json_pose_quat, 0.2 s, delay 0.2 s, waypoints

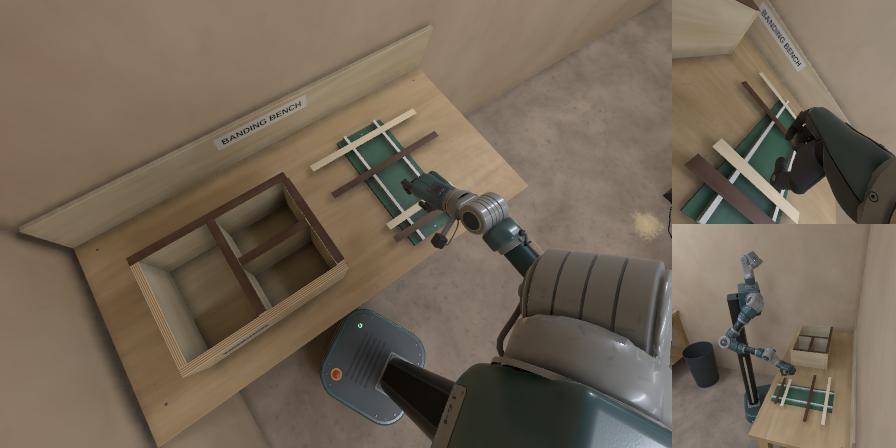R 216 -438 906, 11 -22 -97, 95 -26 17, 17, tips 17 24 106, 17 69 108, 7 44 74, -10 40 66, -21 39 60. Base. Camera 275 -32 1645, 12 -30 -95, -88 -48 4
{"arm": {"position": [0.216, -0.438, 0.906], "rotation": [0.121, 0.793, 0.596, -0.020], "gripper": 0.017, "thumb": [0.017, 0.024, 0.106], "index": [0.017, 0.069, 0.108], "middle": [0.007, 0.044, 0.074], "ring": [-0.010, 0.040, 0.066], "little": [-0.021, 0.039, 0.060]}, "base": [0.000, 0.000, 0.000]}

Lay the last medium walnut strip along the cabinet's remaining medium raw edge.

{"arm": {"position": [0.158, -0.458, 0.866], "rotation": [0.028, 0.854, 0.519, -0.011], "gripper": 0.016, "thumb": [0.016, 0.025, 0.106], "middle": [0.007, 0.044, 0.073], "little": [-0.021, 0.039, 0.059]}}
